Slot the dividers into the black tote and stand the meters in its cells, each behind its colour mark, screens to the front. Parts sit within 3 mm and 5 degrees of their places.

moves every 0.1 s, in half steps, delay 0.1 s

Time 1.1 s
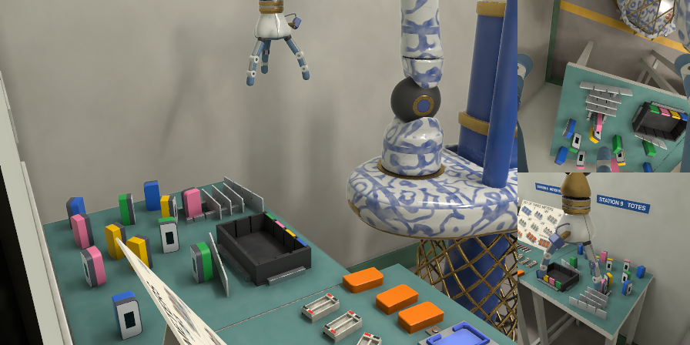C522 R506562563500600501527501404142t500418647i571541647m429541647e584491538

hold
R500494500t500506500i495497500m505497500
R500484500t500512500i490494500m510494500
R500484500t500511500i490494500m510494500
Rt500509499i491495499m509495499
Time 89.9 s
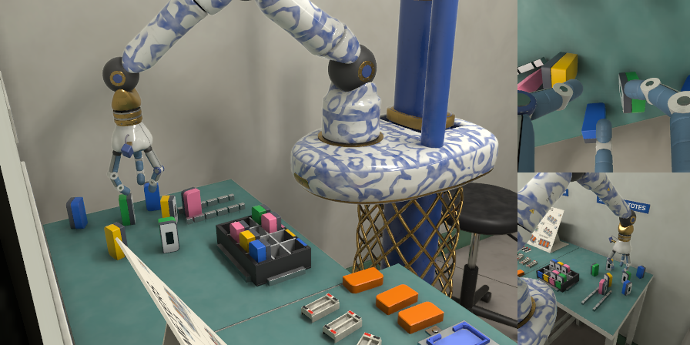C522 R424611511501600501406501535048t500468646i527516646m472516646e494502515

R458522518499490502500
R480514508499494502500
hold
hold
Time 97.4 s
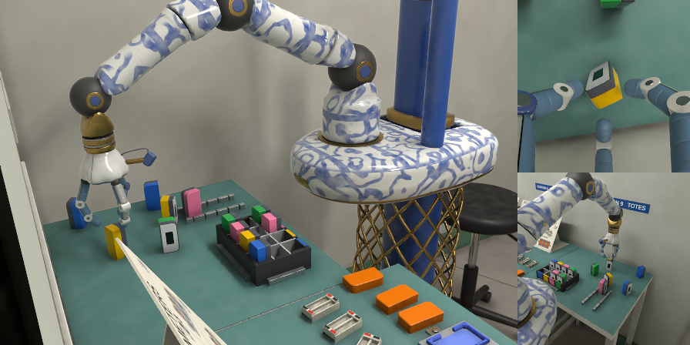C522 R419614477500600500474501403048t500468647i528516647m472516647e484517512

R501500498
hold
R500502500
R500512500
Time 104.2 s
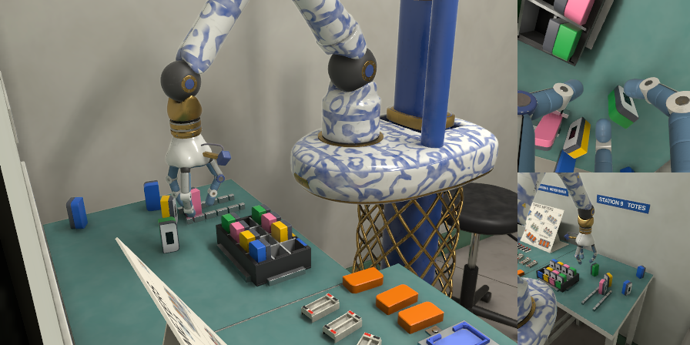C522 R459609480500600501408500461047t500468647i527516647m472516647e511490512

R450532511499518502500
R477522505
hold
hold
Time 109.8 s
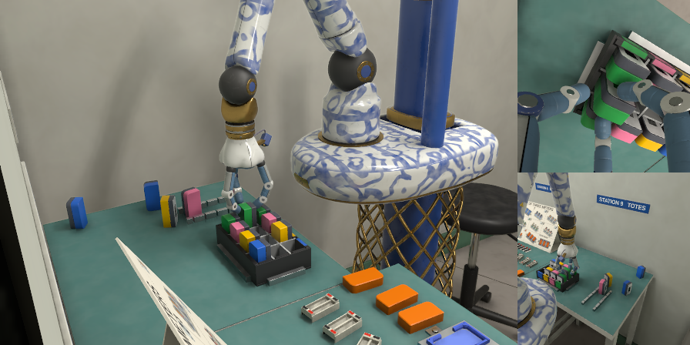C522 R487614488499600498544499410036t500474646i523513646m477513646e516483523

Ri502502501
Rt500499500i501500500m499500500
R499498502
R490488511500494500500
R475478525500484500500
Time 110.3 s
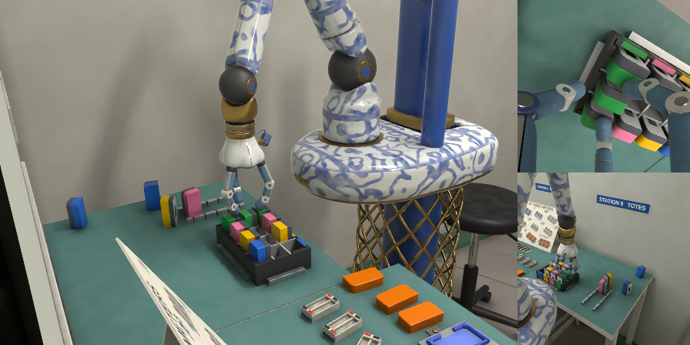C522 R486614488499600498544499410044t500470647i526515647m474515646e516483523

R453480548500468500500
R436488567503456499500t500498500i502501500m498501500
R426494579503450499500
R423498582502446501500m499501500e471512545
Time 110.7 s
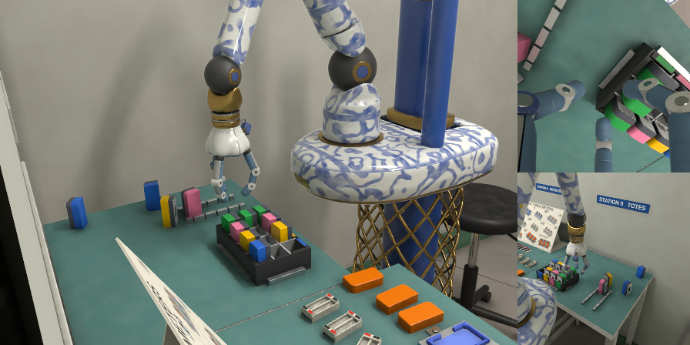C522 R477610498500600499562499422044t500470647i526515646m474515646e514482531

R423504580501446503500
R430510574502450501500
R446518556502464501500
R467522536502478501500
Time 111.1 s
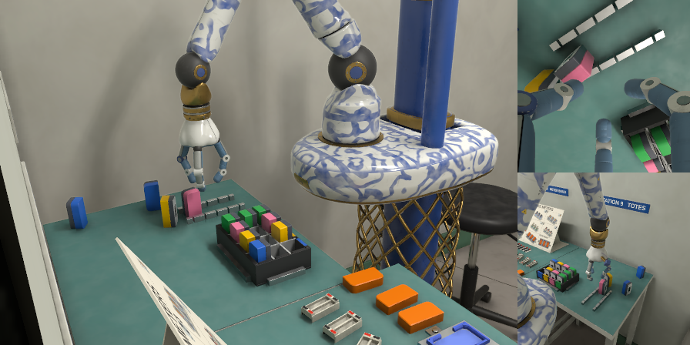C522 R461611515500600499587500451048t500468647i528516647m472516647e506486542

R486514517501488503500
hold
R500500500
hold
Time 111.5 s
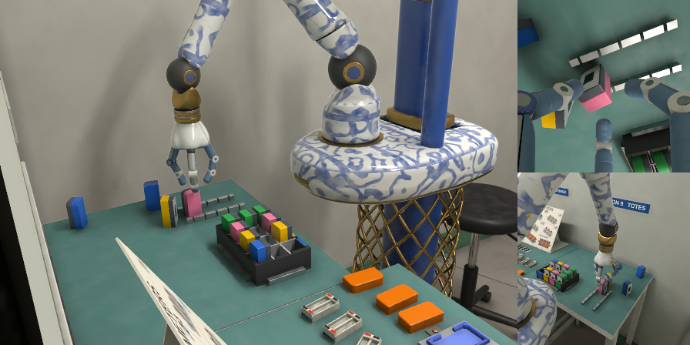C522 R456614520499600500592500461048t500468647i528516647m472516647e502488544

R499502497
R499510497
R498520499t500503500i498499500m502499500
R500522500t500508500i493496500m507496500
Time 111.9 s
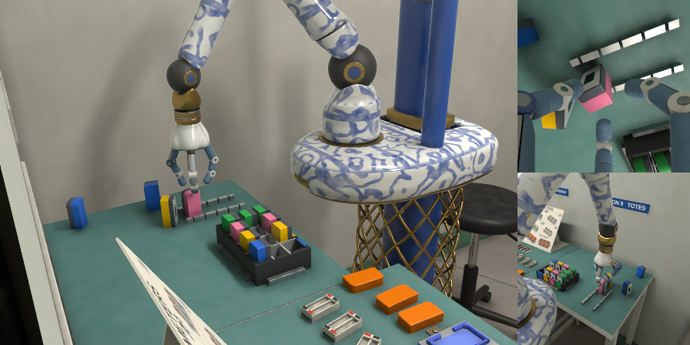C522 R456615520499600500592501461048t500468647i528516647m472516647e501489544

R502518501t500512500i490494500m510494500
R500512500t500511500i490494500m510494500
R500506500t500503499i496498499m504498499
R500504500t500504497i495497497m506495496
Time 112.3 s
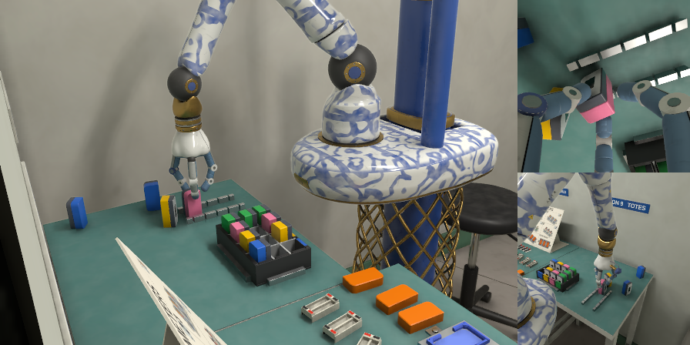C522 R456619520499600500592501461030t500477647i520511647m479513647e499491543

Rt500506496i494497496m508493495
hold
Rt500508497i495497498m509492496
R502498501t500508498
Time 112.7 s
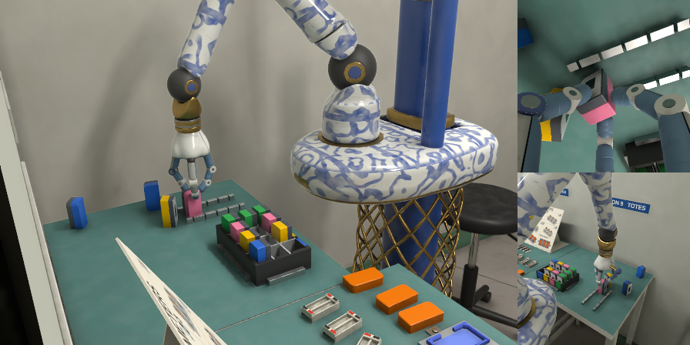C522 R456619520499600500592501461024t500478646i513508643m481513646e499491543

R503484499500502500500
R506466494500508500500
R518442477500524500500
R533426458500544500500i499500499m507490496
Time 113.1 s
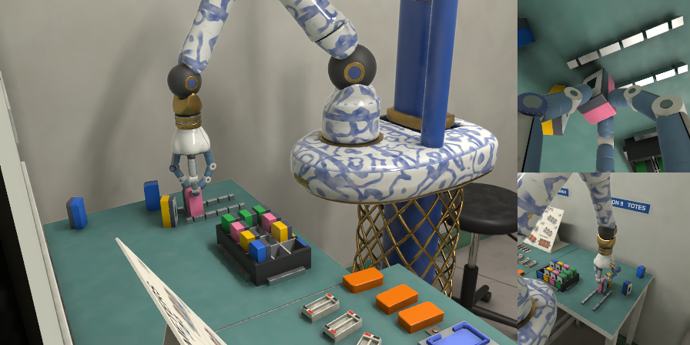C522 R457616519499600500591501458023t500478646i512507643m481514646e501489543

R550418438500564500500
R560422427501580498500
R566444421499588497500
R567468419498590499500
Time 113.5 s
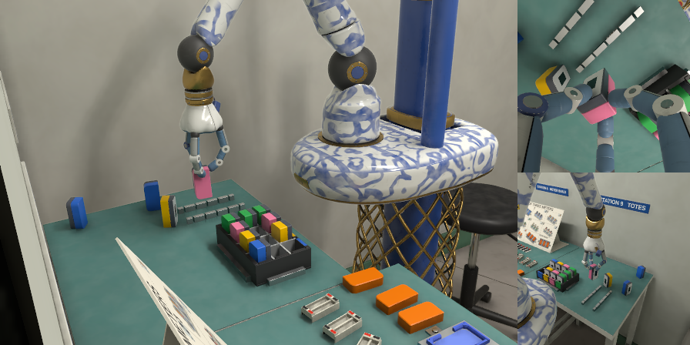C522 R468598505499600501557501418023t500478646i512507643m481513646e520478535

R565486418500588500500m506489496
R567496419500588500500
R567500419498588499500
R563500422498586499500
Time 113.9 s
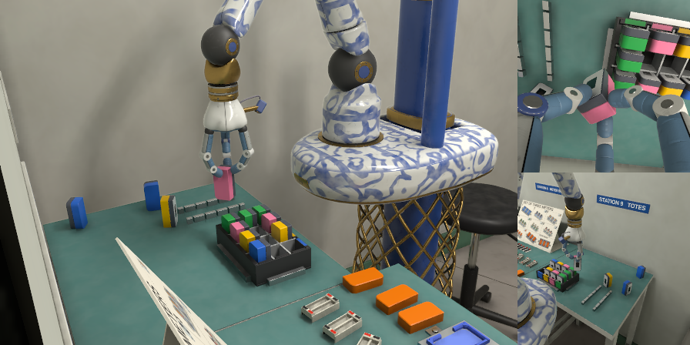C522 R481595489498600501503501400023t500478647i512507642m480513646e526477530

R553504433498574499500
R540510450498558499500
R524516472498534499500
R510520489498514499500
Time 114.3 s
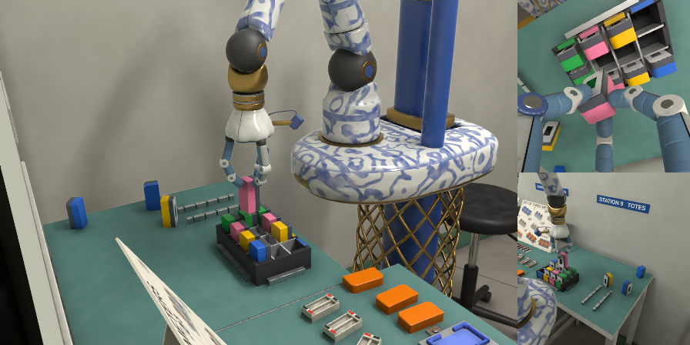C522 R493596475498600501450500413023t500478647i512507642m480512646e528478523

R503514497
hold
R500500500500500500500
hold
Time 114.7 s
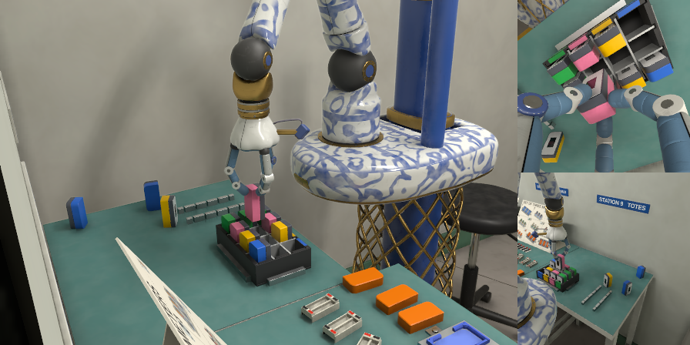C522 R494599473499600500445499416023t500478647i512507642m480512646e527479521

hold
R497516501503498497500
R497534503508498496500
R497536501
R500528500
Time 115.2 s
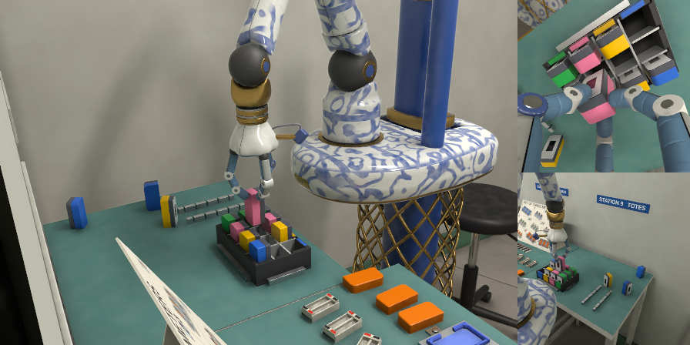C522 R494603473501600503446503416023t500478647i512507642m480512646e524481518

R502526501i499500500m506489496
R500528500
R500522500
R500514500
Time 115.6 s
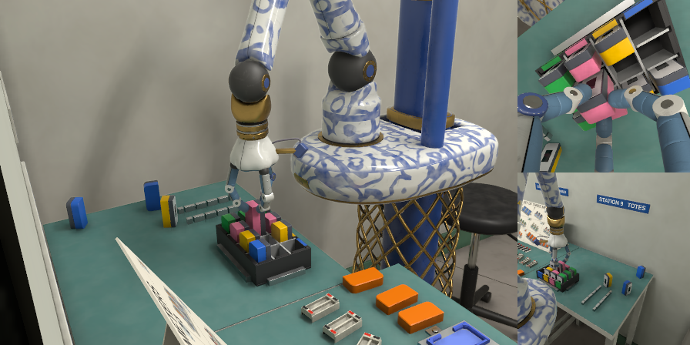C522 R494609473501600504446503416024t500478647i512507642m480512646e521483514

R499514502
R499516502t500506497m505493497
R500512500t500502499m502497499
R502506501t500499500i501500500m499500500
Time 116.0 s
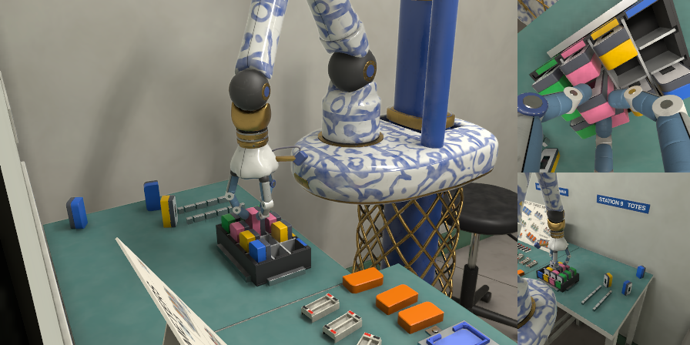C522 R494613473500600504446503416024t500478647i511507643m480512646e519485512

Rt500499500i502501500m499500500
Rt500498500m498501500
Rt500498500i503502501m498501500
Rt500494500i507504502m495503500
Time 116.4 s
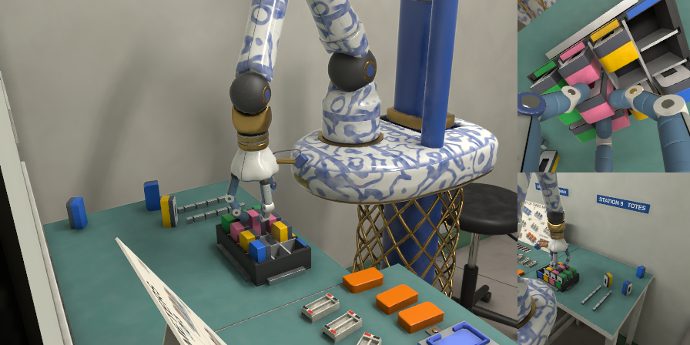C522 R494614473500600504446503416027t500475647i513508642m478513647e519485512

Rt500495500i509505503m497502500
Ri509505503m498501500
R498498499i507504502
R496492501500502500500i505502501
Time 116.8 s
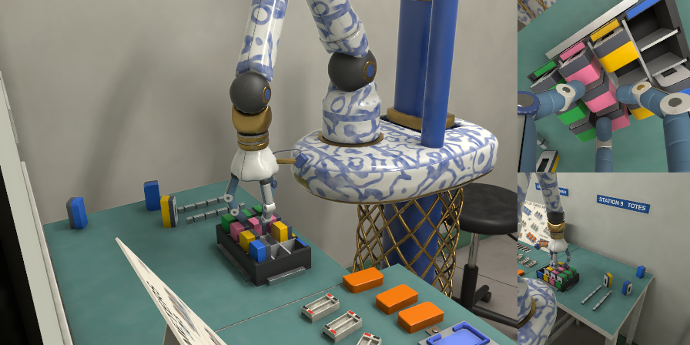C522 R494614473500600504446503416040t500470647i521512645m474515647e519485512

R490486505500504500500
R467486512499514502500i502501501
R441490521499526504500t500498500i503502501m498501500
R415496529499536504500
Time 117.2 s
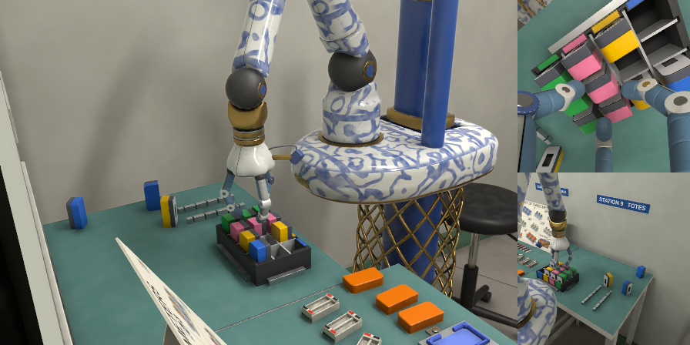C522 R490611475500600503442503419043t500470647i525514646m474515647e519485514

R400500537498542506500i502501500
R391500538496544507500
R391500538496544507500
R390500540498546508500
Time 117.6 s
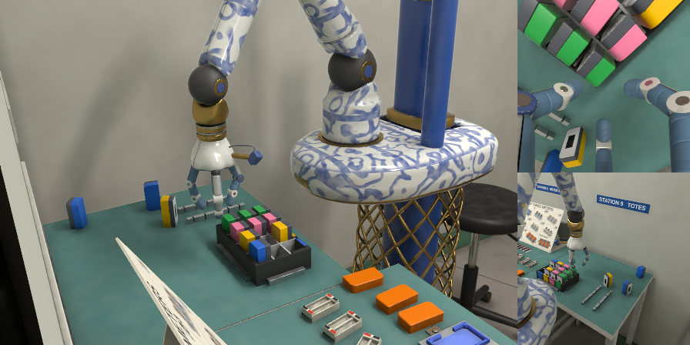C522 R470611482498600502420499440048t500468647i527516647m472516647e512487516

R392500540498546508500
R393500539496544507500
R391500538496544507500
R391500538494544506500
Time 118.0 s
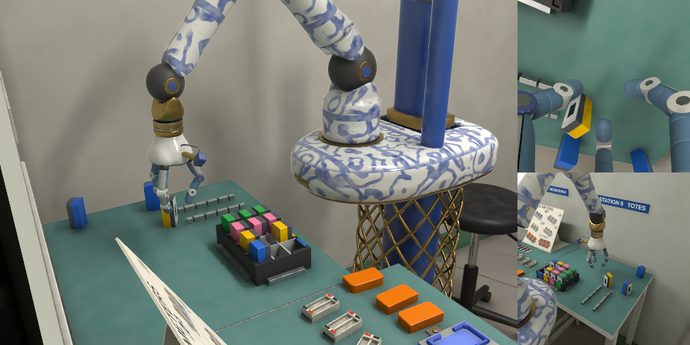C522 R446611490494600501405494470048t500468647i528516647m472516647e503493517

R391500538494544506500
R393500539494546506500
R391500536494546506500
R391500538494544506500
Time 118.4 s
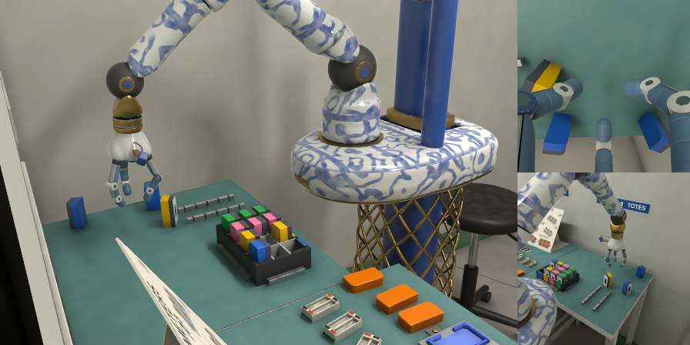C522 R422611499491600499401491504048t500468647i528516647m472516647e492502519

R391500538494544506500
R395502537492542506500
R405506532492538506500
R429510523494530504500
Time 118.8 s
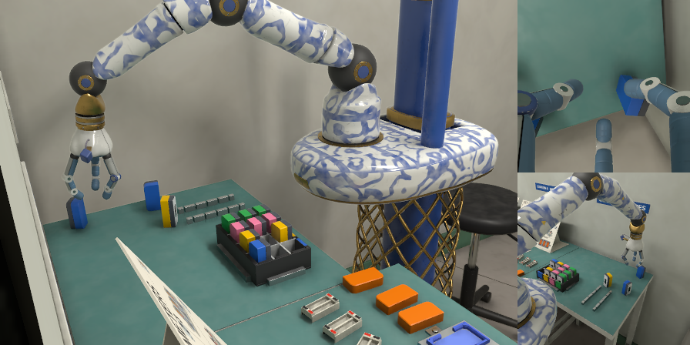C522 R399611507487599498408489536048t500468647i528516647m472516647e481517522

R455510515497520503500
R477506507
hold
hold
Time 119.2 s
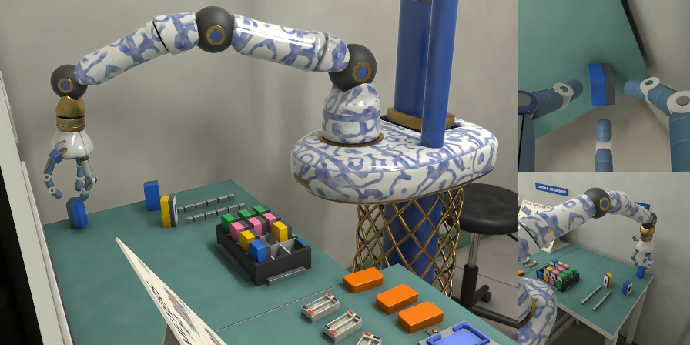C522 R388613511485599498415489551048t500468647i528516647m472516647e475529524

R501500498499500502500
hold
hold
hold
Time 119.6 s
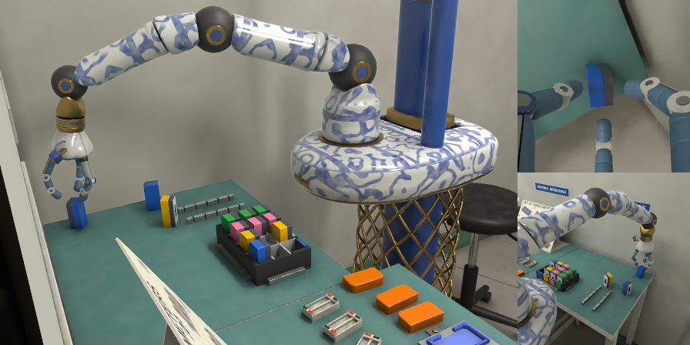C522 R387613511484599497415488551048t500468647i528516647m472516647e475529524

hold
R500516500500498500500
R501532498t500503500i497499500m503498500
R501532498t500509500i492496500m508495500
R502522501t500513500i489494500m511494500
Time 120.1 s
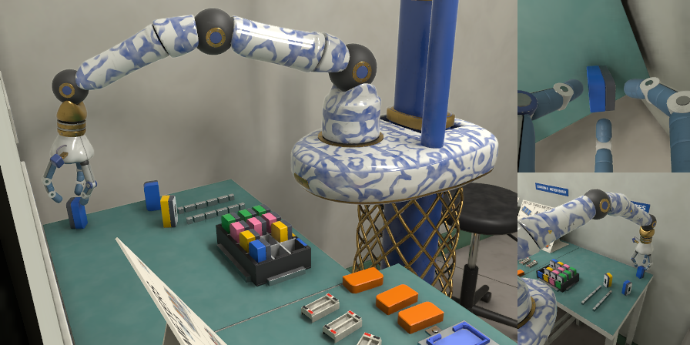C522 R387616511484599497414488550047t500468647i527516647m473516647e474530524

R502512501t500504499i497498499m503498499
R500506500t500504498i494496497m506496497
Rt500508496i488492494m511493494
R500504500t500513495i483490492m516491493
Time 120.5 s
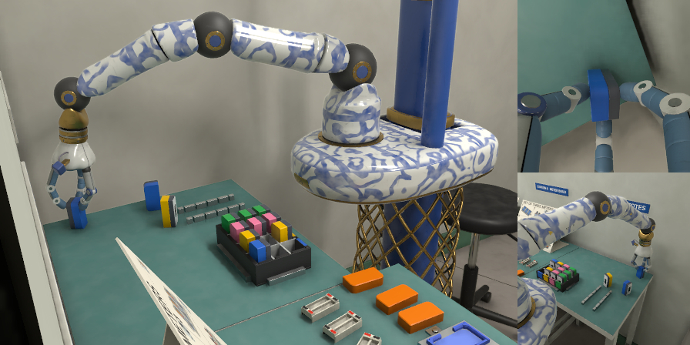C522 R388620511484599497414488550033t500476646i522513647m479512646e474532524

hold
Rm514492494
R500498500
R500482500i485490492
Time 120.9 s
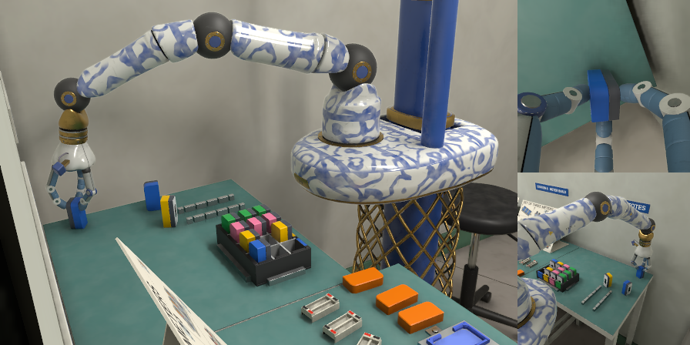C522 R388620511484599497414488550029t500478646i520512646m481511646e474532524

R503462499500498500500
R515436494500488500500
R532418487500472500500
R561410476500450500500
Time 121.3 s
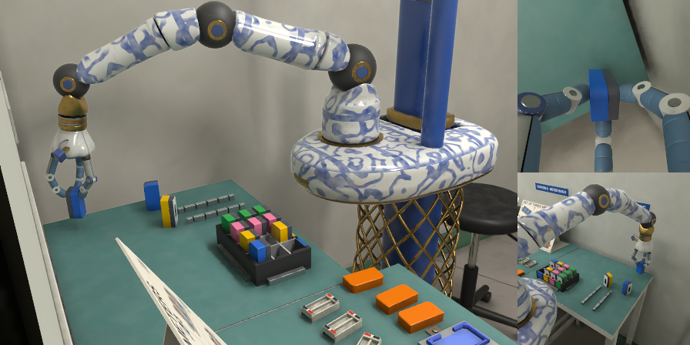C522 R391608509485599496410488541029t500477646i520512646m481511646e478522524

R587416465500428500500
R602440460501414498500
R607466457499410497500i486490493
R607486457499408496500
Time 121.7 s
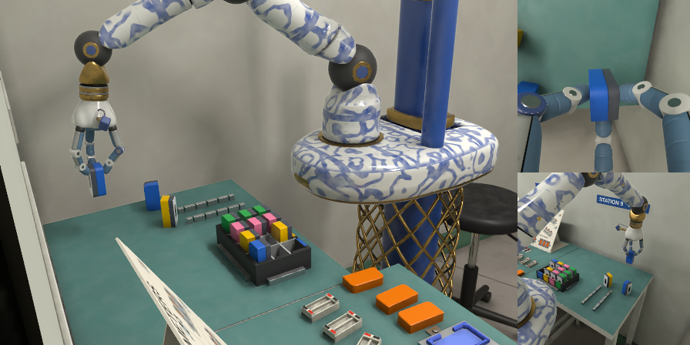C522 R408595502488599489401487492029t500477646i520512646m481511646e488505527

R609494456499406496500
R609500456499406496500
R609500456501408498500
R607500455501408498500
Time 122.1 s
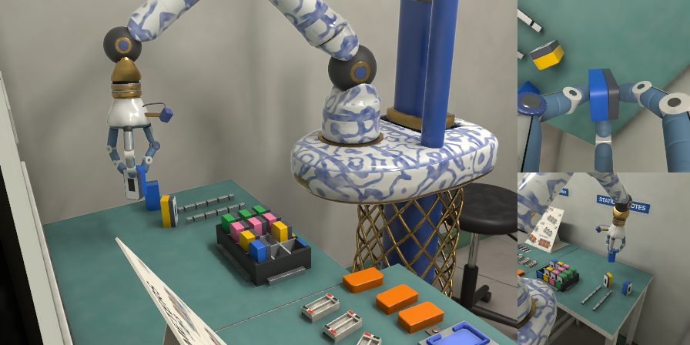C522 R435594491500599485435488425029t500477646i520512646m481511646e499492531

R608500453501406496500
R608500453501406496500
R607500455499408496500
R609500456501408496500
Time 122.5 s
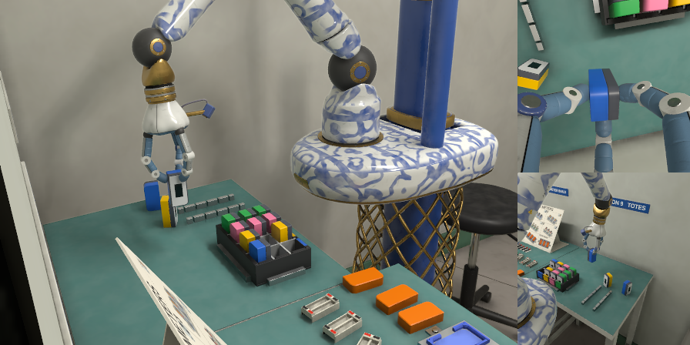C522 R455594483509599489489490401029t500477646i520512646m481511646e504488531

R609500456501408496500
R608498453501408498500
R608498453501408498500
R610500454501408498500
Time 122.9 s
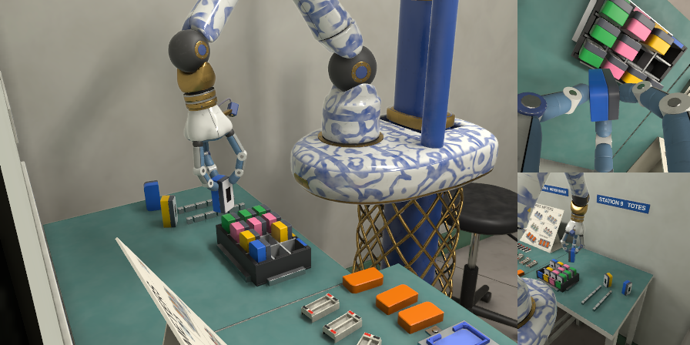C522 R479594473514599499555491417029t500477646i520512646m481511646e509485528

R607502455501410498500i487489493
R602506458503414499500
R595514460503420499500
R573524469501440498500
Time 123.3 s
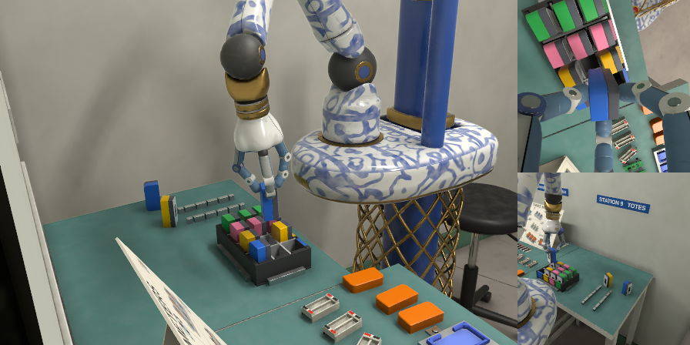C522 R502595464512599510595492469029t500477646i521511646m481511646e512485522

R545530483499462497500
R521520492498482499500
hold
R500500500
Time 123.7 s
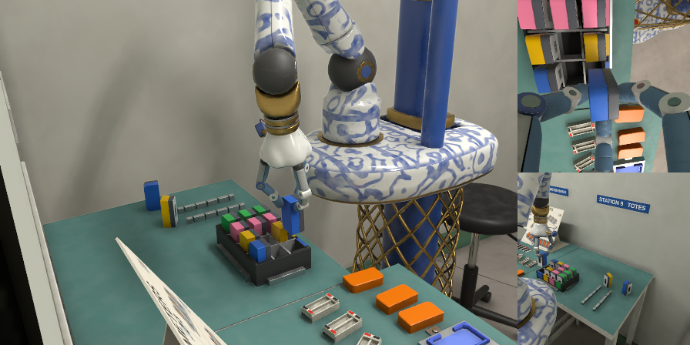C522 R511600460509599513599491494029t500477646i521511646m481511646e512488516

hold
R499502502
R499516502497502503500
R499532502495502509500
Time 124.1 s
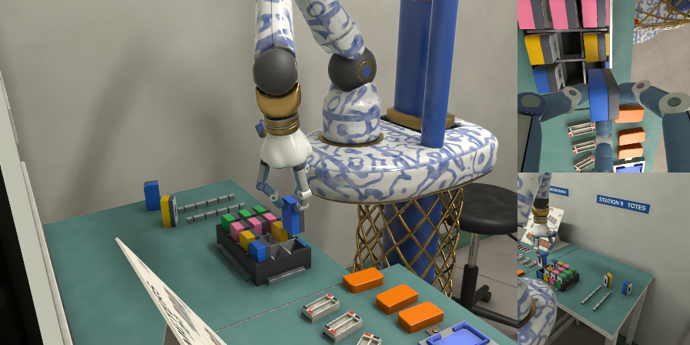C522 R511601460509599512599492494029t500477646i521511646m481511646e512488516

R502534501
R502530501t500513494i486490493m512492494
R500528500
R498528499
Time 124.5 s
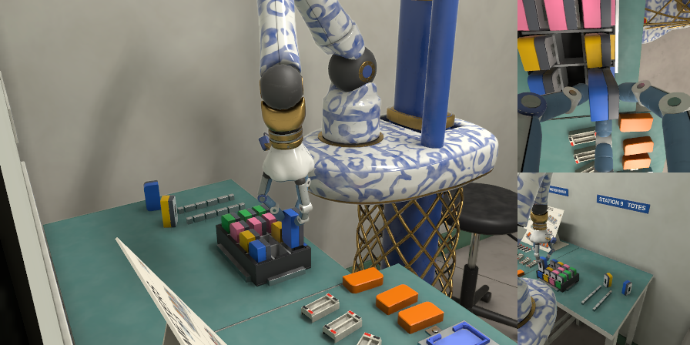C522 R511608460506599510600495493029t500477646i521511646m481511646e511489513

R500536500
R500544500
R500536500
R500524500t500510496i490493496m509494496
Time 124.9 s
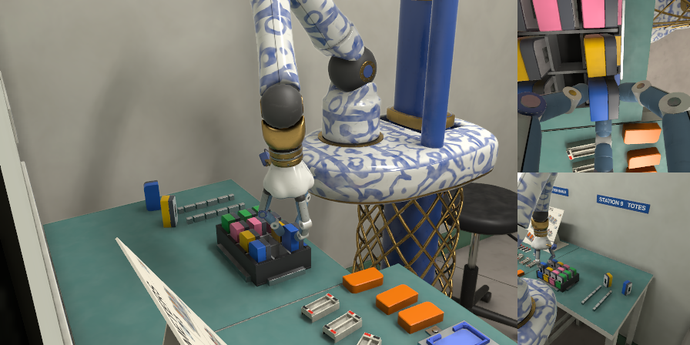C522 R511617460506599510600495493029t500477646i521511646m481511646e508493509

R502512501500500500500t500503499i496497499m503498499
R500504500t500499500i501500500m499500500
R500502500t500499500i501500500m499501500
Rt500499500i501501500m498501500
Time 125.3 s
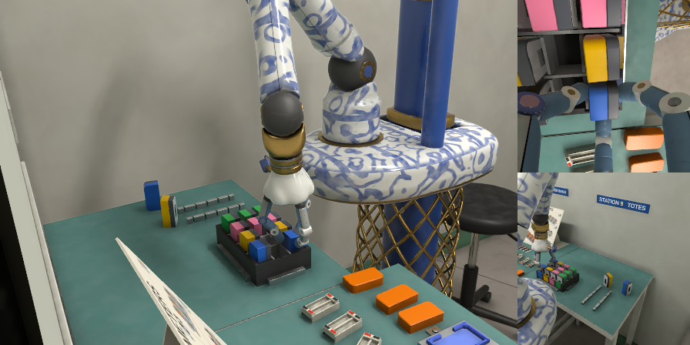C522 R511619460506599510600495493032t500475647i522512646m480511646e507495507

Rt500498500i502501500m498501500
Rt500496500i503502500m497502500
hold
Rm497502500
R500496500m497502500
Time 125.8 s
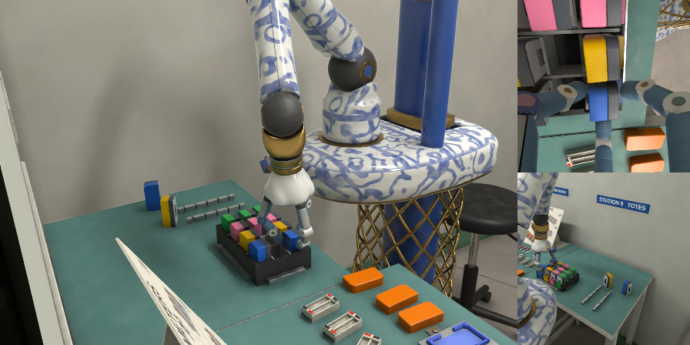C522 R511619460506599510600495493039t500471647i525513646m477513646e507495507

R500480500i501501500
R500464500
R497458501500502500500t500499500m499501501
R491462508500506500500t500497500i502502500m498502501
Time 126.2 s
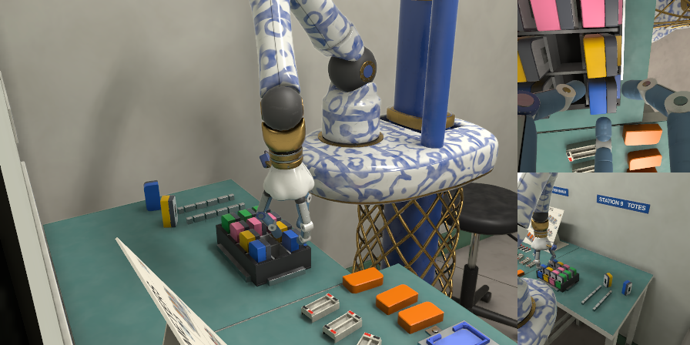C522 R511615460506599510600495493042t500471647i526514646m475514646e508493509

R472476520499516502500
R452492537501530504500
R429500555500544506500m499500500
R416500565500552506500
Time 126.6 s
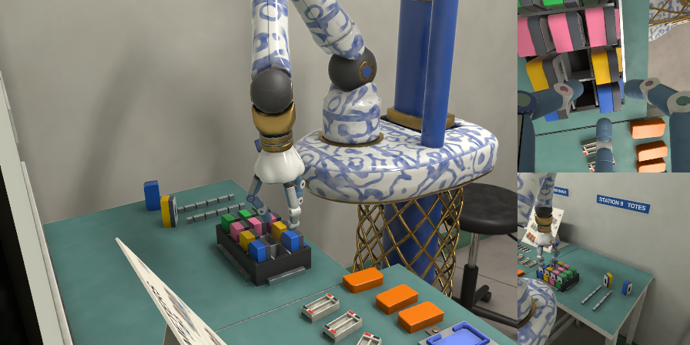C522 R505610464506599509598496481047t500468647i527516646m473516647e510489515

R410500569500556506500
R407500571499558508500
R407500571499558508500
R410500569498556506500
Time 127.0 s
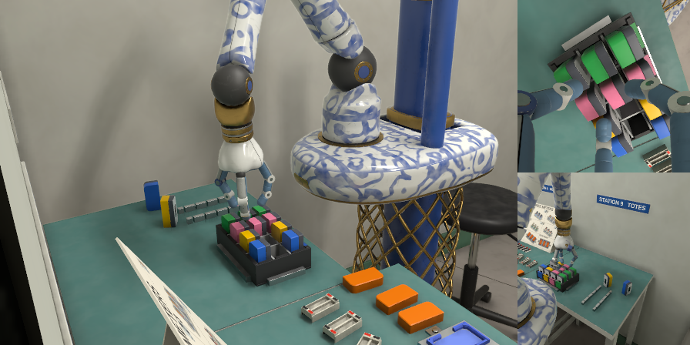C522 R486610479504600507582500443048t500468647i528516646m473516647e508487523

R408500569498556506500
R407498571498558506500
R410498569498556506500
R410500569498556506500
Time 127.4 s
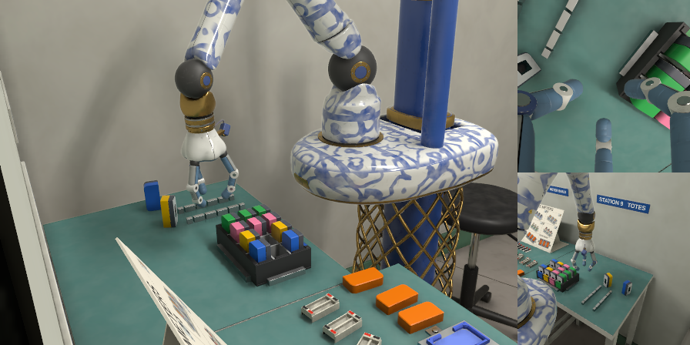C522 R466610494503600503550502413048t500468647i528516646m473516647e504488531

R413504566498554506500
R419510562498550506500
R439516545499538504500
R463522528499524502500
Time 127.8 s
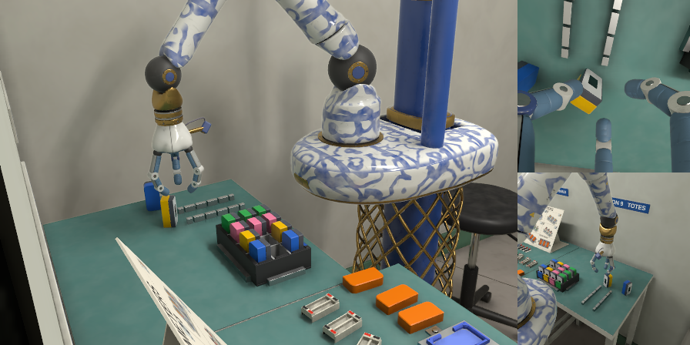C522 R447611509500600501512501401048t500468647i528516646m473516647e498492536

R483516513
R494504504499502502500
hold
hold
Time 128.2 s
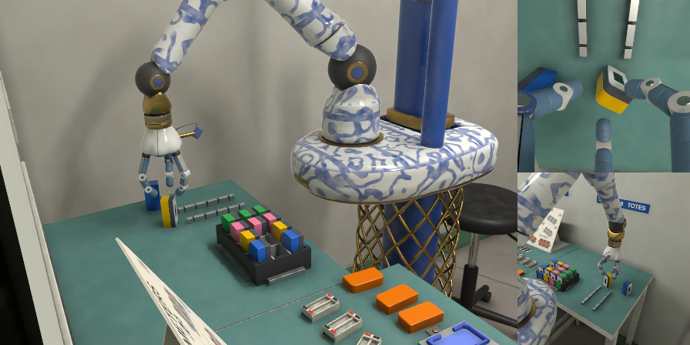C522 R441614513500600500501500400048t500468647i528516646m473516647e495495537

hold
hold
R501510498
R501520498500502500500t500503500i498499500m503498500
